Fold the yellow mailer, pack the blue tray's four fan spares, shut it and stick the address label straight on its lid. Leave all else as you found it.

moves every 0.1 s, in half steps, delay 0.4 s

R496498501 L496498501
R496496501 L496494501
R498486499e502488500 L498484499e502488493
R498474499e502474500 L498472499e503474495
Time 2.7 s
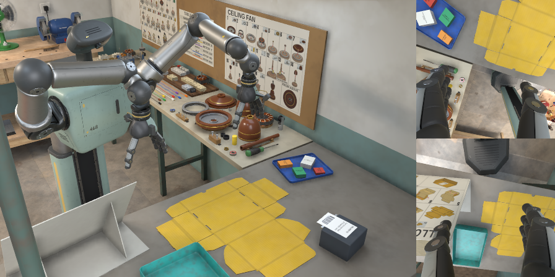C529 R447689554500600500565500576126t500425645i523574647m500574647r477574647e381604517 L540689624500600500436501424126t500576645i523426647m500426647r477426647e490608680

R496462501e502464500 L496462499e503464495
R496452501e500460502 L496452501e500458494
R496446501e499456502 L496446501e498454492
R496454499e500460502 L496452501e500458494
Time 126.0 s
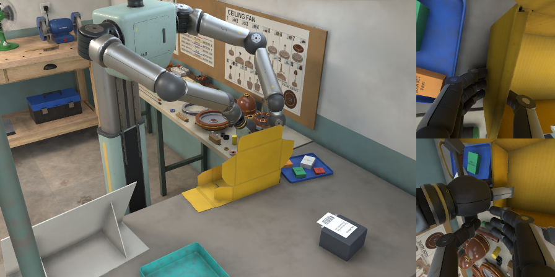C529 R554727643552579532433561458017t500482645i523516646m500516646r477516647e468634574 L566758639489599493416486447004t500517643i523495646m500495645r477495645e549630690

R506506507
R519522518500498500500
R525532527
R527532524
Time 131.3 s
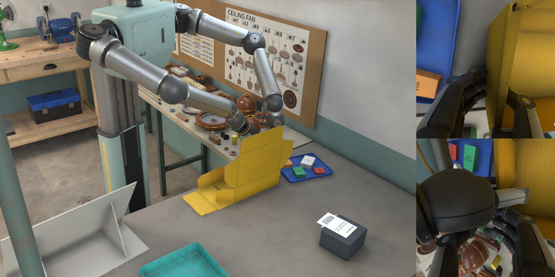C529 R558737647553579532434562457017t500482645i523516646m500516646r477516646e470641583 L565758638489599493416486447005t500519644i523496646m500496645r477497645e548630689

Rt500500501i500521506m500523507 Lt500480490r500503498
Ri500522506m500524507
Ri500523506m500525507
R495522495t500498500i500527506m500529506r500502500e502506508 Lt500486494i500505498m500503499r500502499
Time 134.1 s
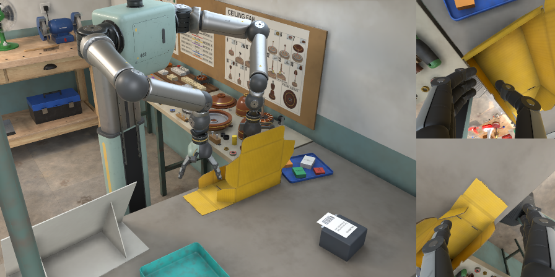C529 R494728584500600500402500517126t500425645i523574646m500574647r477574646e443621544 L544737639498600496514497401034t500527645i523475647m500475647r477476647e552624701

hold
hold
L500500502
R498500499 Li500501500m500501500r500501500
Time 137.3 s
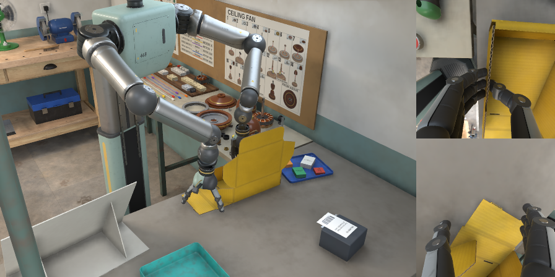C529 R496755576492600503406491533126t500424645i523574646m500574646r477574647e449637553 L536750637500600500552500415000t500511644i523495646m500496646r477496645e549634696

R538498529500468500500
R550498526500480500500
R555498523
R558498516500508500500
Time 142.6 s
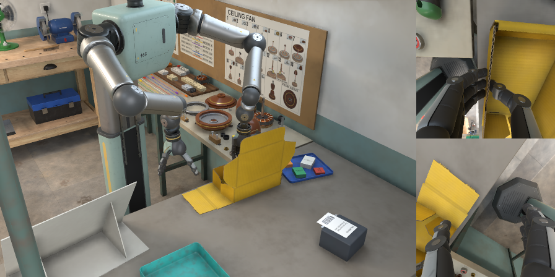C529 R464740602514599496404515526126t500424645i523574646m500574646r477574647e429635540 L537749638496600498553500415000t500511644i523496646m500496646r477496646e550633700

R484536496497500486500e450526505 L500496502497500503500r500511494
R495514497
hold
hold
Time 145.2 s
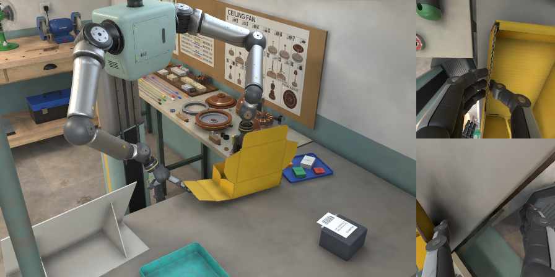C529 R467762597556582487420557518126t500425645i523574646m500574646r477574647e393661547 L537749638497600497552499415000t500511644i523496646m500496646r477496645e550633698

Rt500498499
R500498502t500498499
Rt500499499i500499500m500499500r500499500
R510486506500496498500t500503499i500496500m500495500r500496500
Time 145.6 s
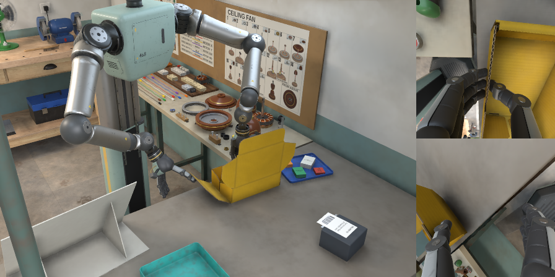C529 R470753599556582487420557518126t500426645i523574646m500574646r477574647e394659546 L536750637500600499552500415000t500511644i523496646m500496646r477496645e549634696

R523464511499492496500t500507500i500492500m500492500r500493500 L501506504
R539454507499484494500t500509500i500490500m500490500r500490500
R549460498499472490500t500510500i500490500m500490500r500490500
R559470489500462485500t500508500i500490500m500490500r500489500
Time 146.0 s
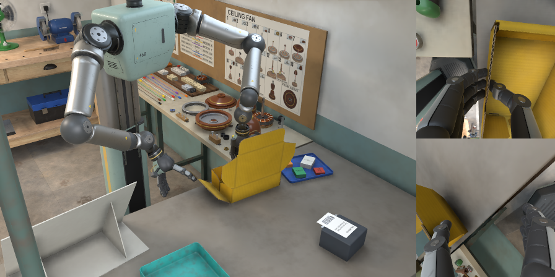C529 R471752599556582487420557518126t500426645i523574647m500574646r477574647e395659545 L536750637500600499552500415000t500511644i523496646m500496646r477496645e549634696

R564476486500458484500t500507500i500490500m500489500r500489500
R567482487501454481500t500505499i500489500m500489500r500489500
R565488490504454483500t500505499i500489500m500488500r500489500
R562492491504458484500t500505499i500489500m500488500r500489500 Lt500483492i500514493m500506498r500511495
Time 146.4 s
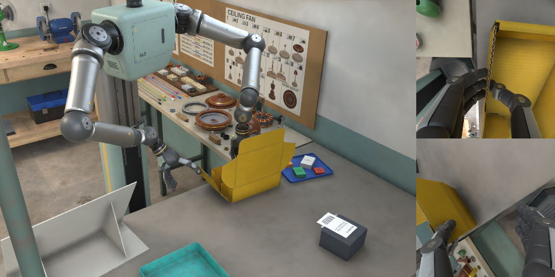C529 R480744600562578496422563505107t500437646i523562647m500562647r477562647e396653541 L536750637500600499552499415000t500511644i523496646m500496646r477496645e549634696

R556494492505462486500t500506500i500488500m500488500r500489500e537480493
R545496497505468488500t500507500i500488500m500490500r500489500e538486496
R539498498504472491500t500509500i500495500m500495500r500495500
R532500504504480493500t500509500i500495500m500496500r500495500
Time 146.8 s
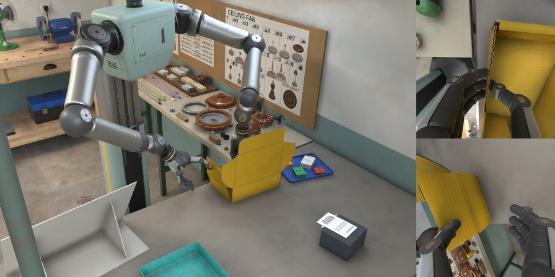C529 R495740598570569520434572481086t500445645i523549647m500548647r477549647e400646538 L536750637500600499552500415000t500511644i523496646m500496646r477496645e549634696

R527500510503490495500t500510500i500498500
R522502515501498498500t500499500i500499500m500499500r500499500
R520504515t500505499i500495499m500495499r500495499
R518504514t500511498i500492499m500492499r500492499
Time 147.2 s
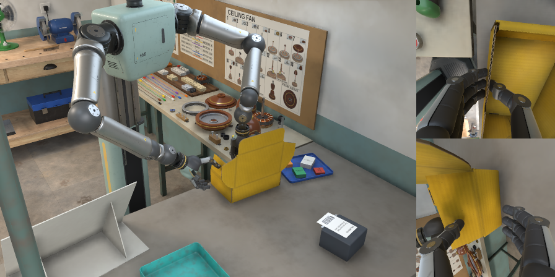C529 R505739597569562538446578469068t500453645i523538647m500538647r477539647e408645538 L536750637500600499552500415000t500511644i523496646m500496646r477496645e549634696

R518500512t500515498i500491499m500491499r500491499
R515502511t500512499i500495500m500495500r500495500
R515504511497500503500t500498501i500505501m500506501r500505501
R513506509494500510500i500507501
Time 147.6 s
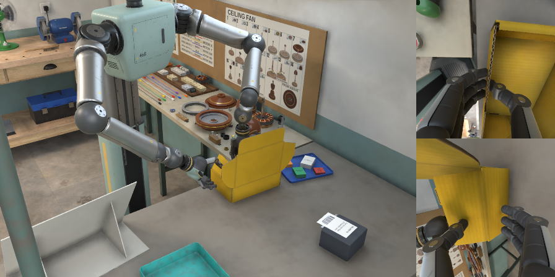C529 R509740599569560541448580470058t500459645i523535646m500535646r477535646e411647540 L536750637500600499552500415000t500511644i523496646m500496646r477496645e549634697

R511504510490500517500t500492502
R511498510486500524500t500493501r500503500
R508496508481500532500t500494501
R508500506480500534500
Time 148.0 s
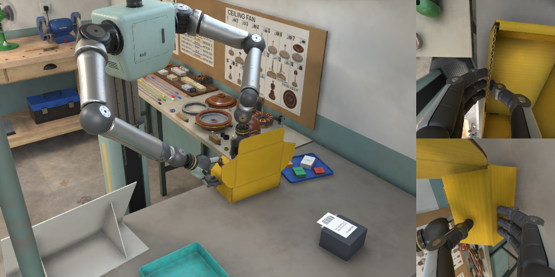C529 R512740601568561540447579469046t500468644i523531647m500531646r477531647e415647540 L536750637500600499552500415000t500511644i523496646m500496646r477496645e549634696

R508508506481500532500
R509516504483500529500t500499500
R509520504484500527500
R505520503485500522500t500501500
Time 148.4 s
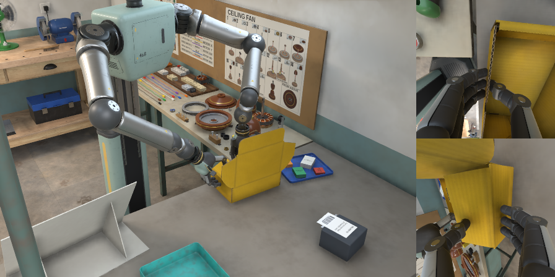C529 R514741602555577533434564461058t500461645i523535647m500536647r477536647e426641541 L536750637500600499552500415000t500511644i523496646m500496646r477496645e549634696

R503520503488502518500
R500516502492502510500t500501500
R500506500497500505500t500502500
hold
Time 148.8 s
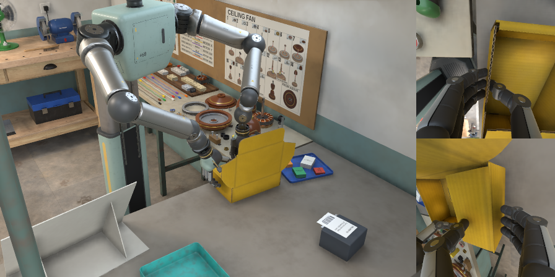C529 R515745603538589523423545454059t500460645i523536647m500536647r477536647e439639547 L536750637500600499552500415000t500511644i523496646m500496646r477496645e549634696

Rt500503500
hold
Rt500503500
hold
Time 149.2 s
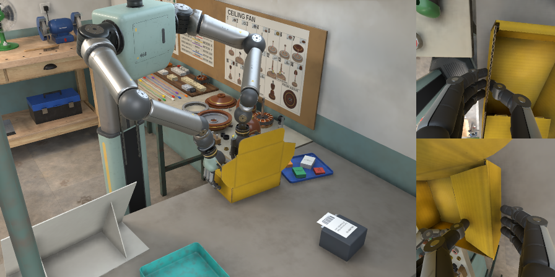C529 R516747603533593519420538453058t500460645i523536647m500536647r477536647e443639549 L536750637500600499552499415000t500511644i523496646m500496646r477496645e549634696

Rt500503500
hold
R500502500t500501500i500497500m500497500r500497500
R501510496499498502500t500500499i500495500m500495500r500495500
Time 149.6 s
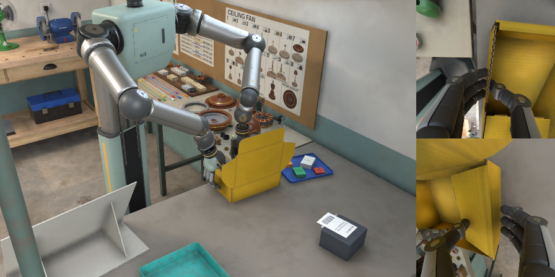C529 R516747603533593519420538453057t500461645i523536647m500536647r477536647e443639549 L536750637500600499552499415000t500511644i523496646m500496646r477496645e549634697

R500516494497496505500t500499500i500495500m500495500r500495500
R501518496497498505500i500495500m500495500r500494500
R500518498497500505500i500494500m500495500r500494500
R498518500496500507500i500494500m500495500r500494500
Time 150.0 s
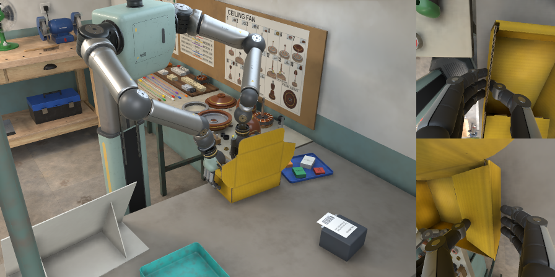C529 R516747603532593519420537453055t500462645i523535647m500535647r477535647e443639550 L536750637500600499552499415000t500511644i523496646m500496646r477496645e549634697

R498514500496500507500i500494500m500495500r500494500
R498512500496500507500i500494500m500495500r500494500
R496512499496500509500i500500499m500495500r500499500
R496508501496500507500i500501500m500495500
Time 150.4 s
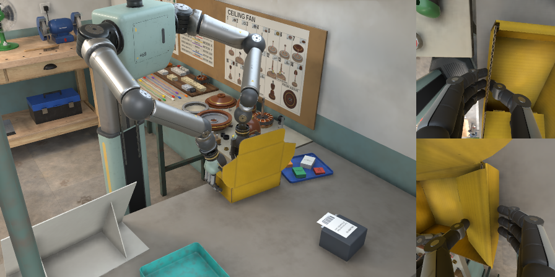C529 R516751602529594517420534451051t500461645i523528647m500529647r477528647e446641552 L536750637500600499552499415000t500511644i523496646m500496646r477496645e549634696

R496506501497500505500m500495500
R496506499497500505500m500495500
R496506499497500505500t500506499i500497499m500498499r500496499
R496504499497500505500t500516497i500492498m500495498r500491498
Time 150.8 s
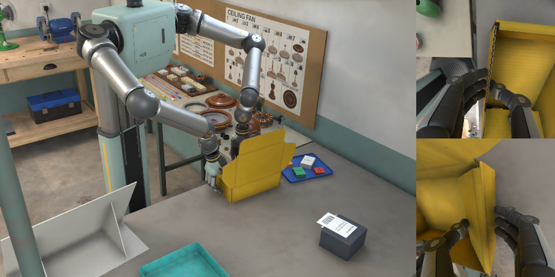C529 R515753602524596515418528450046t500460645i523524647m500524647r477523647e448641554 L536750637500600499552499415000t500511644i523496646m500496646r477496645e549634696

R495502497497500505500t500524494i500488496m500492496r500487496
R493502498t500522494i500490497m500491497
R493500496t500520495i500490498m500487497r500489497
R493498498i500490499m500486497r500488498
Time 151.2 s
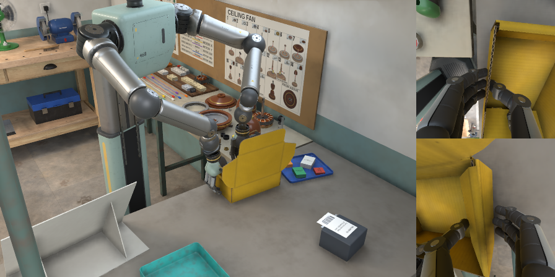C529 R515755601521597512417524449040t500461645i523524646m500520646r477523647e450641556 L536750637500600499552499415000t500511644i523496646m500496646r477496645e549634696

R493498498r500489498
Rt500515495i500492498m500488496r500490497
Rt500518495i500492498m500488496r500490497
R498500499
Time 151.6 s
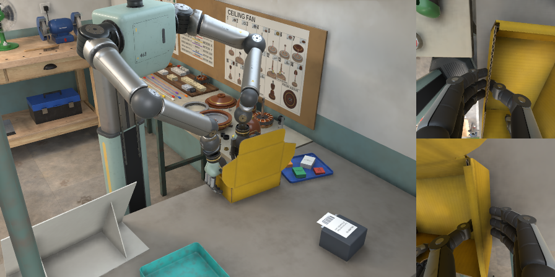C529 R514755601520597511417522449020t500476642i523514644m500513645r477513644e450641556 L536750637500600499552499415000t500511644i523496646m500496646r477496645e549634697

hold
L498498500500500500500
hold
hold
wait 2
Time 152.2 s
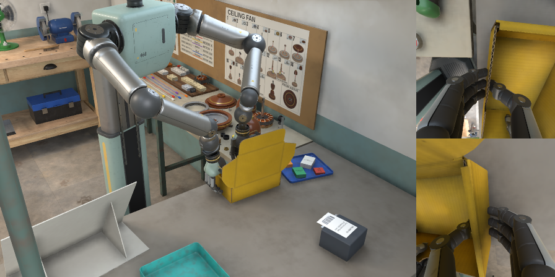C529 R513755601520597511417522449019t500474644i523511645m500511646r477511646e450641556 L536750637500600499552499415000t500511644i523496646m500496646r477496645e549634696

L498498500
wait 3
R503506503498500507500t500512497i500495498m500493498r500494498 Lt500488495i500510495m500504498r500508496
R508508506493500514500t500503499i500499499m500498499r500499499 Lt500497499i500502499m500501500r500502499
R508510506493500512500t500499500i500501500m500501500r500501500 L500498502t500501500i500499500m500499500r500499500
L501498504502500500500
R503508503499500502500t500499500i500501500 L500498502t500501500i500499500m500499500r500499500
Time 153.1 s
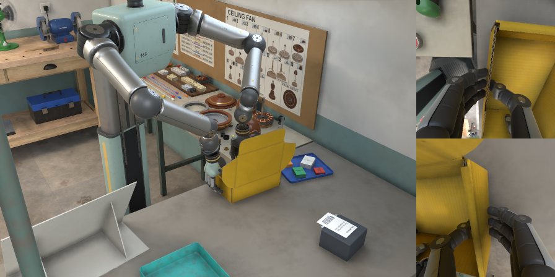C529 R513755601518598510417521449019t500474644i523511645m500511646r477511646e451641557 L536750637500600499552500415000t500511644i523496646m500496646r477496645e549634697

Rt500499500m500501500r500501500 Lm500499500r500499500
Ri500501500 Lt500503500i500497500m500496500r500496500
Lt500507500i500492500m500491500r500492500
R497500503t500498501i500502501r500501500 L498496500t500508500i500491500m500491500r500492501
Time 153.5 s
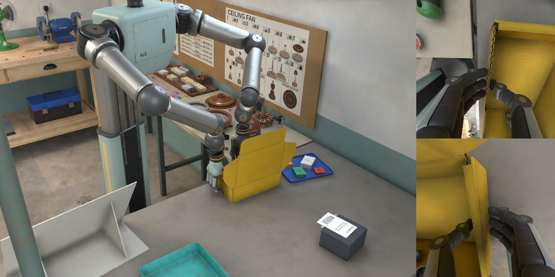C529 R515756601512599507416514448024t500472644i523513645m500513646r477513646e455641561 L537750638500600500552500415002t500513644i523494646m500494646r477494646e549634696

R494500500i500498501m500496500 L496468499498502500500t500505500r500493501
R489502497 L493432496496508501500t500501500i500496500
R489500497i500496500r500501500 L481434488486528503500t500498500i500498500
Ri500495500m500502500 L468460479477550506500t500497500
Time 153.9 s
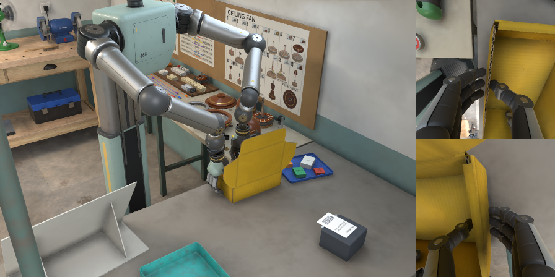C529 R515757601512599507416514448027t500470644i523514646m500514646r477514646e456641562 L537750638500600500552500415013t500518645i523489646m500488646r477488646e549634696

L462478473471564507500
R500498500i500498500 L462480471469566508500
Rt500508498i500498498m500496499r500498499 L463480470469564508500
Rt500516496i500493497m500491497r500493498 L463480470469564508500e502492516
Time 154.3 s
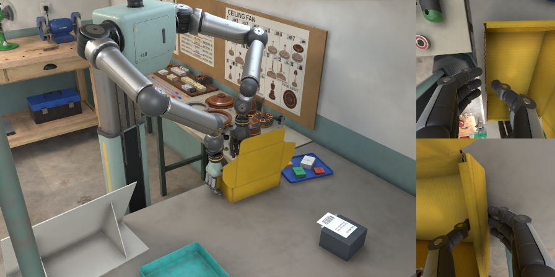C529 R513757601512599507416514448026t500468645i523512646m500512646r477515646e455641561 L533738635496599490533492406017t500519645i523485646m500485646r477485647e552627703

R498498500t500524492i500489494m500487495r500489496 L461482469469566508500e501494506
Rt500521493i500488495r500491497 L459486467469564508500e500500492
R498496500t500521493i500487494m500487495r500491497 L459492467469564508500
Ri500487495 L459492467469566508500
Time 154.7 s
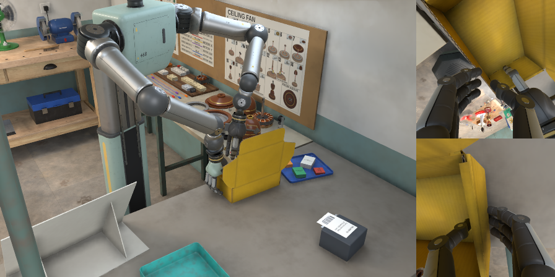C529 R514757601512599507415514448024t500471644i523511646m500512646r477514645e455641561 L525734628481595473486471405015t500517645i523484646m500484646r477484647e552626709

L457494468469566508500
Rm500488496 L459494467471562507500
L471496476481542505500
L489498490492516502500
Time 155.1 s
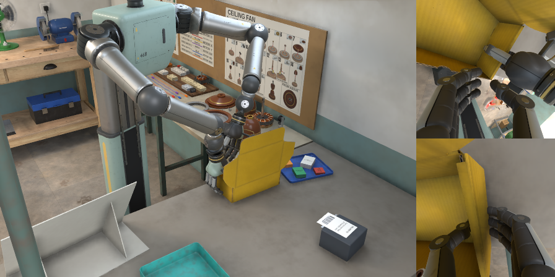C529 R514756601512599507416514448020t500473644i523510646m500510646r477511645e455641561 L516732620461586467447449432015t500517645i523484646m500484646r477484647e552626705

R496496501
L497498503
R498498500
hold
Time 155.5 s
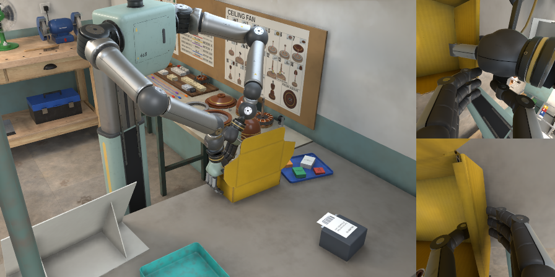C529 R514757600512599507416514448017t500474644i523508646m500509646r477510645e455641561 L510731615447579470432439460015t500517645i523484646m500484646r477484647e551627698

Rt500518494i500488495m500488495r500492497
hold
hold
hold
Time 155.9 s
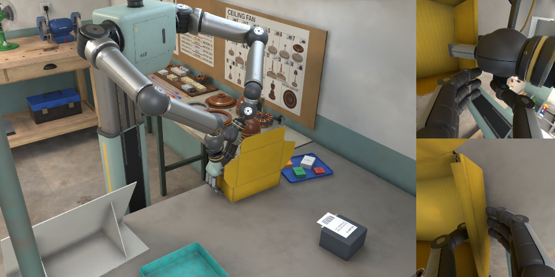C529 R513756601512599507416514448016t500475644i523508646m500509646r477510645e455641561 L510731615447579469432439460015t500517645i523484646m500484646r477484647e551627699

hold
hold
hold
R505498503501496498500t500514496i500491497m500491497r500494498
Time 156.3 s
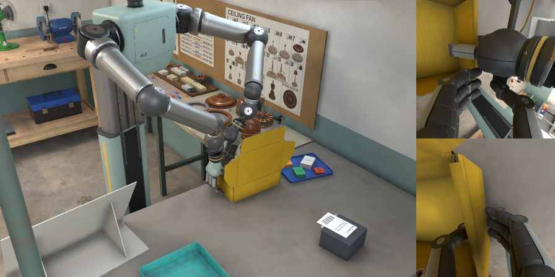C529 R513756601512599507416514448015t500476644i523507645m500508646r477509645e455641561 L510731615447579469432439459015t500517645i523484646m500484646r477484647e551627699

R509498504501492498500t500505499i500497499m500497499r500498500
R507500502500492500500t500499500i500501500m500501500r500501500
hold
R499500502499500502500i500501499r500501499
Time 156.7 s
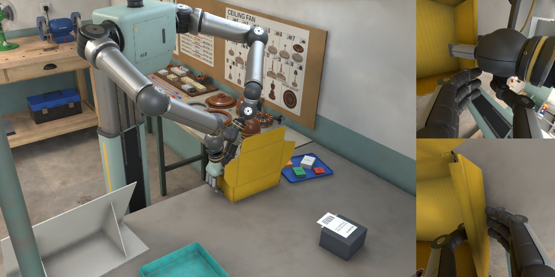C529 R514756601513599507416514447014t500476644i523507646m500508646r477509645e455641561 L510731615447579469432439459015t500517645i523484646m500484646r477484647e551627699

Rt500499500m500501500r500501500
R496498501500500500500i500501500r500501500
hold
hold
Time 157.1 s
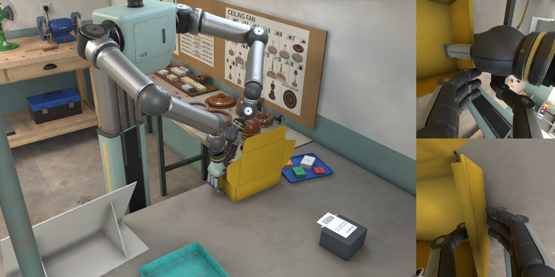C529 R515757601511599507418514445018t500474644i523509646m500509646r477510645e456641562 L510731615447579469432439459015t500517645i523484646m500484646r477484647e551627699

hold
hold
R498498499
hold
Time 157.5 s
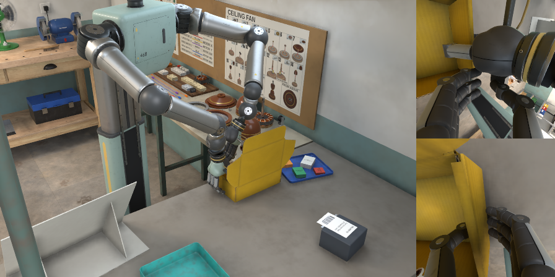C529 R515757601511599508418514445019t500473644i523510646m500510646r477511645e456641562 L510731615447579469432439459015t500517645i523484646m500484646r477484647e551627699

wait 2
R493500498t500501501i500499501m500498501r500501502
R491500496t500503501i500497501m500496501r500499502
Rt500499501i500496501
R496498499i500495500m500495500r500496500
Rm500499499r500495500
R498498500t500499500i500499499m500500499r500495500
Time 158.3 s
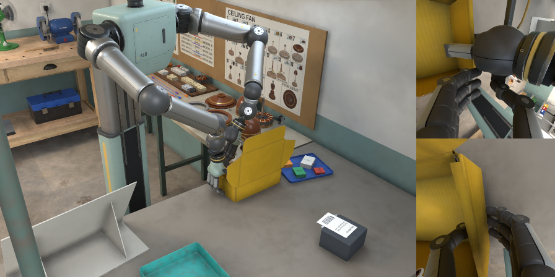C529 R514757601511599507418514445018t500473645i523509647m500509647r477512646e456641561 L510731615447579469432439459015t500517645i523484646m500484646r477484647e551627699

Rt500502500i500498499m500497499r500500499
Rt500511497i500494498m500493498r500497498
R498496500t500519494i500490496m500489496r500493496
Rt500524491i500488494m500487494r500490495
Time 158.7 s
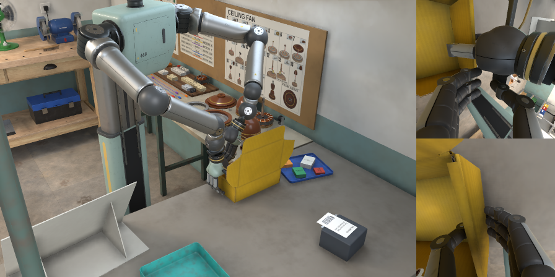C529 R514757600511599507418514445019t500471645i523506647m500507647r477507647e455641561 L510731615447579469432439459015t500517645i523484646m500484646r477484647e551627699

hold
Ri500488494m500487494r500491496
Rt500519493m500487494r500491496
Ri500490496
hold
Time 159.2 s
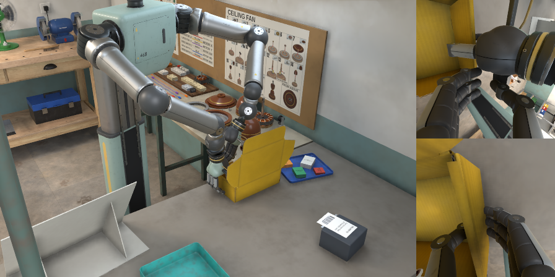C529 R514756600511599507418513445012t500476644i523504646m500505646r477506645e455641561 L510731615447579469432439459015t500517645i523484646m500484646r477484647e551627699

hold
L488506493498490500500
L480514487498482500500
L479522489500488500500
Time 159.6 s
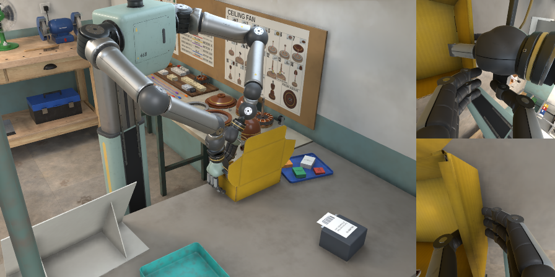C529 R514756600511599507418513445005t500480643i523501645m500502645r477503644e456641561 L510731615447579469432439459015t500517645i523484646m500484646r477484647e551627699

R498496500 L483526490
L493522496
L498516500
L503516503
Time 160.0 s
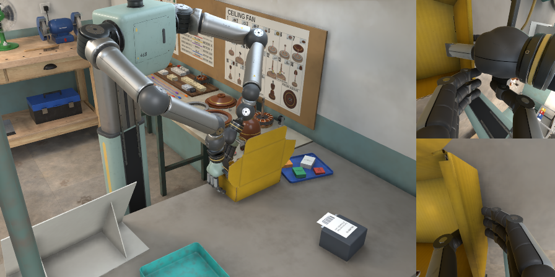C529 R514756600511599507418513445005t500480643i523501645m500502645r477503644e456641561 L507733613450579465435438455015t500517645i523484646m500484646r477484647e551630699

Ri500492496r500492497 L501520504
L501520506
L503522505500498500500i500496502m500496502
Rt500517493i500492497m500488495r500490496 L505520505i500493503m500493502
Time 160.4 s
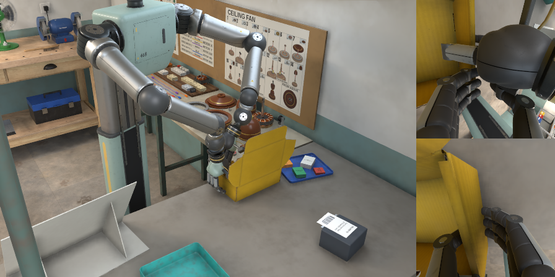C529 R514756600511599507418513445005t500480643i523501645m500502645r477503644e456641561 L506738612450579465436439454015t500517645i523484646m500485646r477484647e550633698

L503518505i500490504m500490504
Li500487504m500488504r500495501
L501516504i500485505m500485505r500494502
Li500484505m500484505r500493502
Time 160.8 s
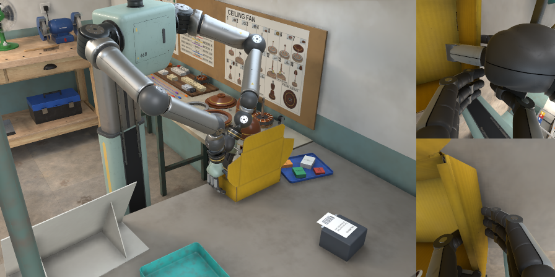C529 R514757600511599507418513445005t500479644i523500645m500502645r477503645e456641562 L507741613450579464436438454008t500517645i523492644m500492644r477487646e549635698

Li500482506m500482506r500492502
Li500480506m500480506r500492502
Li500478506m500478506r500492502
L501514506t500501500i500476506m500476506r500491502
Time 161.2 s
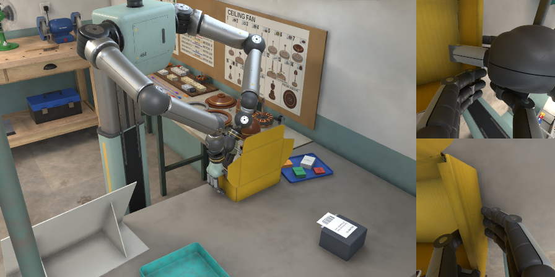C529 R514757600511599507418513445005t500479644i523500646m500501646r477502645e456641562 L507741613450579464436438455008t500517645i523492643m500492643r477487646e549635698

L498500500t500505501i500471506m500471506r500487502
L497480497t500508501i500467505m500466505r500484501
L507464504502500500500t500511500i500465502m500465502r500488499
L521456519502496500500t500512500i500466499m500466499
R496492491500496498500 L540458535510472498500t500513500i500484498m500485498r500494499
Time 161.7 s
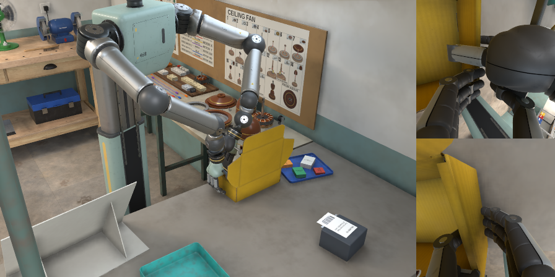C529 R514757600511599507418513445005t500479644i523500646m500501646r477502645e456641562 L507740612450579464436438455015t500518645i523486646m500486645r477480647e549634698

R493494481500490500500 L560468549521442493500t500513500i500502499m500502499r500493500e512468571
R491494471502484500500 L567474553526426489500t500513500i500508499m500508499r500491500
R493496463501482498500 L569476553528422489500t500511500i500506500m500506500r500491500
R491498457500480498500 L569478551528422489500
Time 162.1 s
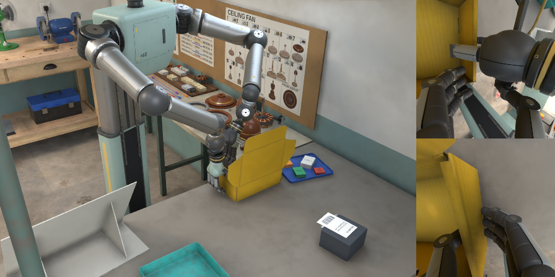C529 R514756599511599507418513444004t500478644i523500646m500501646r477501645e455640561 L512732616454581462440441447063t500530645i523449648m500449647r477468647e552629705

R493498456500478500500 L568478549528424489500i500501500
R494498458500478500500t500518493i500493497m500490495r500491495 L570476555528424489500
R494500462501480498500 L571470558525426492500
R495502470501484498500 L570462573520430499500e500468523
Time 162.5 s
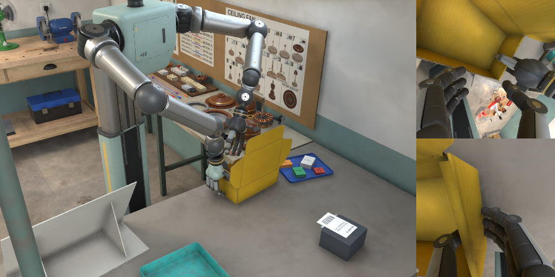C529 R513756592510599509427513433005t500478644i523500646m500501646r477501644e453638557 L528727628484591462478459411069t500543645i523456647m500456647r477458647e553623719

R496502476500486500500 L574452587517430504500e497462546
R497500486 L574448595517432508500e493466555
L576446596515434509500e490470556
R498498500 L574448595513434509500e489472546
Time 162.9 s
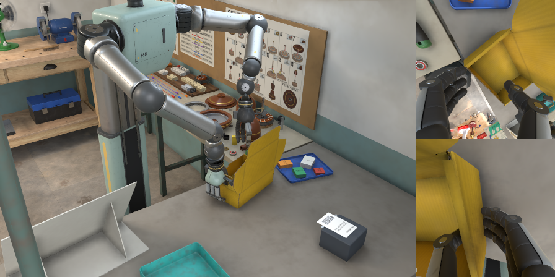C529 R512756584509599511438514423005t500478644i523501646m500501646r477501644e452635555 L545720642506597476529476408070t500544645i523457647m500457647r477457647e553617725

L573448593513432509500
L571454591509428510500
L570456589504420509500
L571458591502418508500
